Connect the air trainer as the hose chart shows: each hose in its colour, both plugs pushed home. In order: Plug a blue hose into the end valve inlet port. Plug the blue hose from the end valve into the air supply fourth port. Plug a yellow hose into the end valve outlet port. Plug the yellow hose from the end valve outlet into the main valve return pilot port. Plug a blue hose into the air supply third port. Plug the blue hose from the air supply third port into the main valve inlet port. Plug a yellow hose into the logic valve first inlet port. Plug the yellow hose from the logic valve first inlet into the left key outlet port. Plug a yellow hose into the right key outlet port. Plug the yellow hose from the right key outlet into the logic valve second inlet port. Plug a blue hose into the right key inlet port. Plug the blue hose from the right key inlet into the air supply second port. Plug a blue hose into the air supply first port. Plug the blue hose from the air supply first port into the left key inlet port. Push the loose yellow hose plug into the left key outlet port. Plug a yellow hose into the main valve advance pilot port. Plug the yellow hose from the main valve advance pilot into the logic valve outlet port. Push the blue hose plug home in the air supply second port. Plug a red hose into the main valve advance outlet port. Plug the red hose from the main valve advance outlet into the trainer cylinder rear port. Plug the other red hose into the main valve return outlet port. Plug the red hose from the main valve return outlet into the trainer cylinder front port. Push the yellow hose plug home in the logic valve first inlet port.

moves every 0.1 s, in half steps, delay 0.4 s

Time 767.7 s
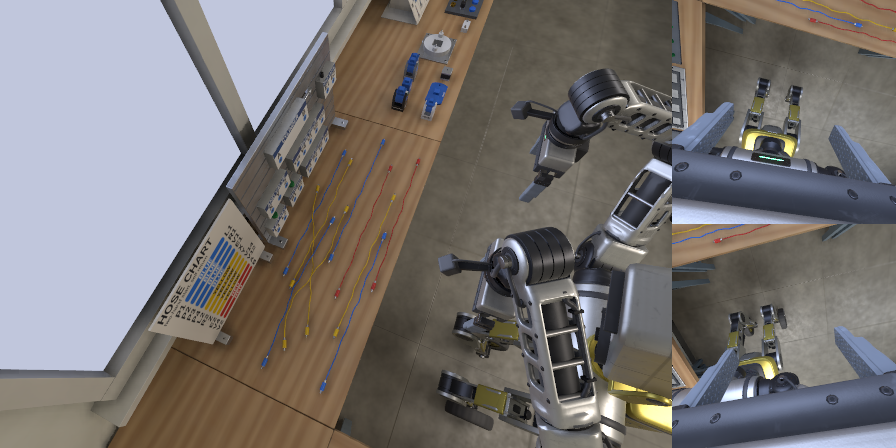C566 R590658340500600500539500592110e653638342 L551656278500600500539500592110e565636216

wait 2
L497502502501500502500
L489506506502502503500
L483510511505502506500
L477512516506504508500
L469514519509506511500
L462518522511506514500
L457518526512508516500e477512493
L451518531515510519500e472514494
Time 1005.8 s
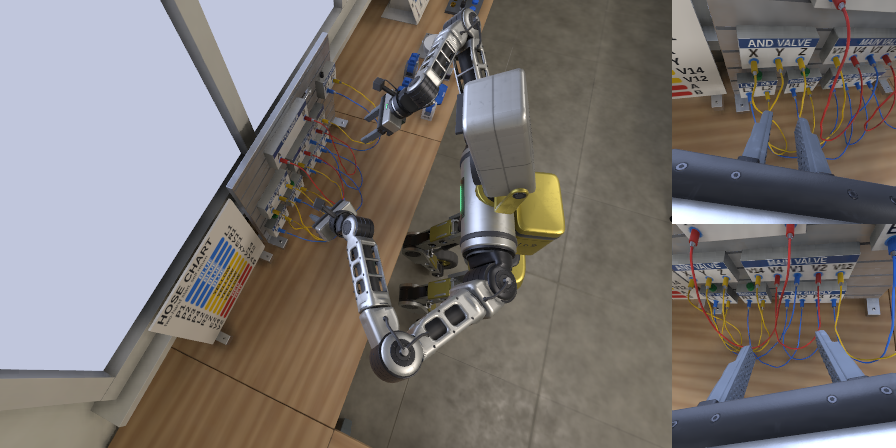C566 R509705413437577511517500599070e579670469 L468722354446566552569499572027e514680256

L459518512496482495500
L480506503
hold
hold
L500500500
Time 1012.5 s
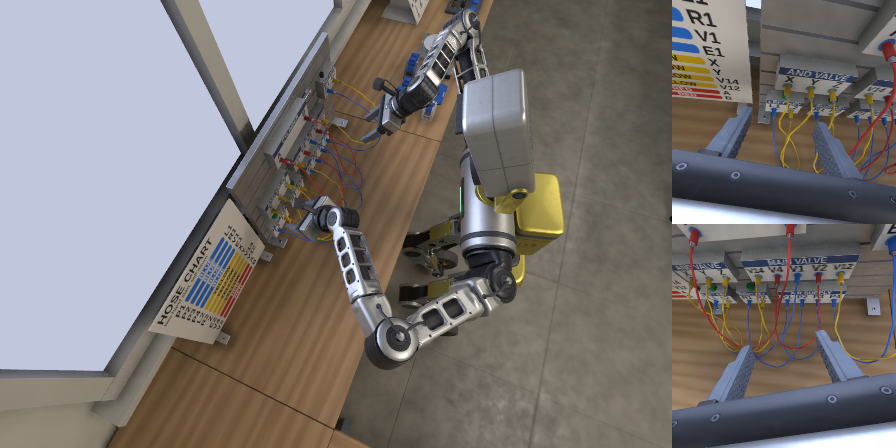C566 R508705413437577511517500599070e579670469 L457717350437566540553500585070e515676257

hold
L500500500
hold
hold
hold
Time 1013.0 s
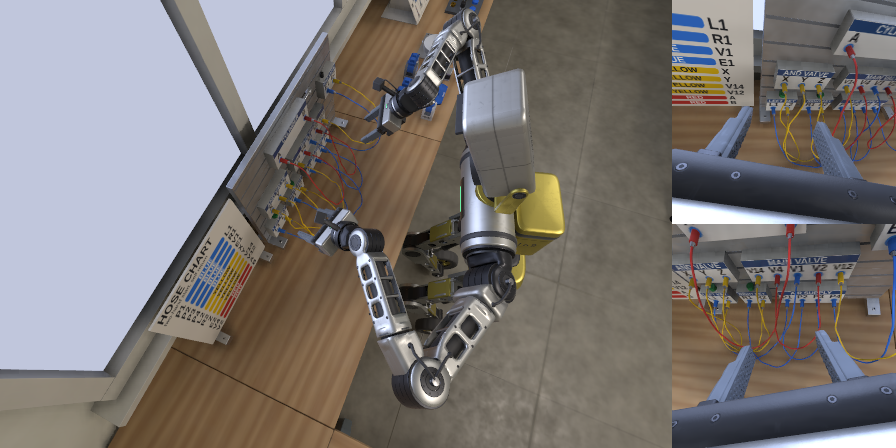C566 R509705413437577511517500599070e579670469 L469704338436558550562500579070e526678242

hold
hold
hold
hold
hold
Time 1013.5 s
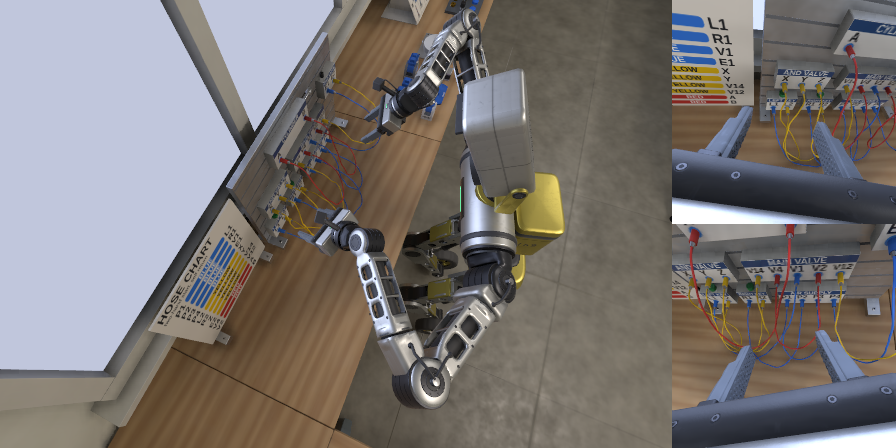C566 R508705413437577511517500599070e579670469 L469704338436558550561500579070e526678242

hold
hold
hold
hold
hold
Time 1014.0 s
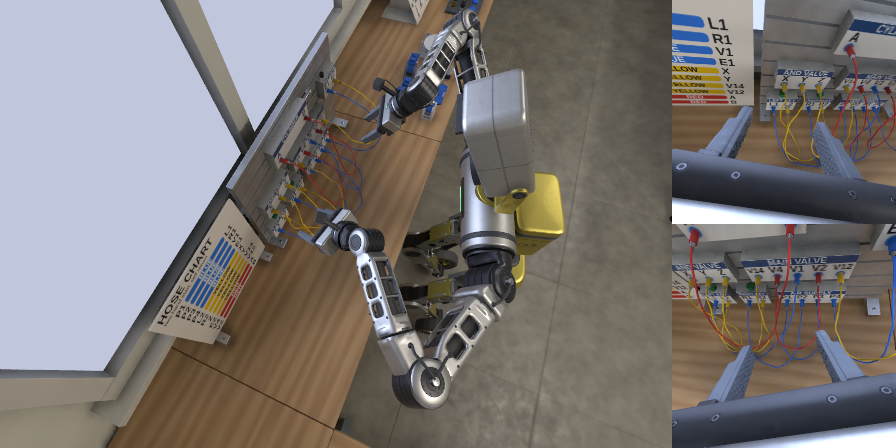C566 R508705413437577511517500599070e579670469 L469704338436558550561500579070e526678242

done
